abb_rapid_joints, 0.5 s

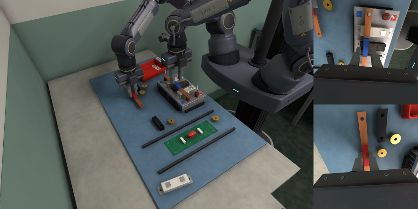R joints 4 54 19 69 -39 67 -62, 593 -158 36, 0 0 -100, -100 2 0, 15. L joints -32 45 8 88 -24 62 -39, 433 -55 105, 0 0 -100, -100 2 0, 26. Torso joints 454. Base. Camera 804 458 551, -34 -65 -68, -85 52 -6
T_ROB_R: MoveAbsJ [3.8,54.5,19.2,69.1,-39.3,66.9,-62.0], vmax, fine, tool0;
T_ROB_R: g_MoveTo 15.2;
T_ROB_L: MoveAbsJ [-32.1,44.6,7.9,88.5,-24.1,62.0,-38.8], vmax, fine, tool0;
T_ROB_L: g_MoveTo 25.7;
Set_torso [453.9];
Set_base [0.0,0.0,0.0];

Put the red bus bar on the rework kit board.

T_ROB_R: MoveAbsJ [4.0,55.8,18.7,69.5,-39.7,65.3,-61.7], vmax, fine, tool0;
T_ROB_R: g_MoveTo 26.2;
T_ROB_L: MoveAbsJ [-31.7,46.4,7.3,89.8,-24.9,58.9,-38.2], vmax, fine, tool0;
Set_base [0.0,-0.1,0.0];
